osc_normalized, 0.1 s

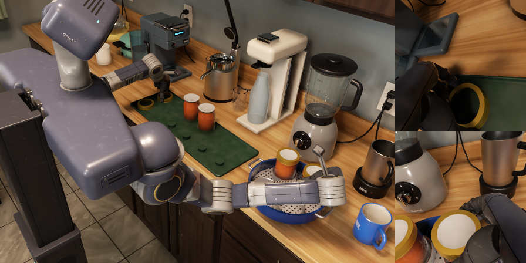R 605 -307 90, 19 68 -70, 96 -27 0, 93, tips 15 -7 124, 21 101 126, 4 100 126, -12 101 122, -28 100 105. L 586 483 21, 0 0 -100, -77 -64 0, 46, tips 15 -5 125, 16 -87 126, 6 -44 67, -10 -40 60, -21 -39 55. Base. Camera -192 -668 841, 52 61 -60, 77 -64 2

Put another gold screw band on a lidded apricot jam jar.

[-0.015, -0.048, 0.075, 0.019, 0.002, 0.001, -0.94, -0.001, 0.006, 0.000, 0.000, 0.000, 0.000, 0.000, 0.000, 0.000, 0.000, 0.000, 0.000, 0.000, 0.000, 0.000, 0.000, 0.001, 0.031, 0.000, 0.000, 0.000, 0.35, 0.000, 0.000, 0.000, 0.000, 0.000, 0.000, 0.000, 0.000, -0.011, 0.000, -0.005, -0.008, -0.002, -0.007, -0.012, 0.000, 0.000, 0.000]
